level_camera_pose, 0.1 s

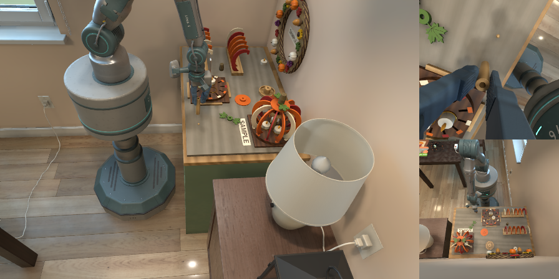R -10 840 905, 0 100 0, -98 0 -22, 18. Base. Camera 1755, 5 77 63, 100 -6 0
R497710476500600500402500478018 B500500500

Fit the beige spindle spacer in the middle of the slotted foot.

R497710477500600500402500478000
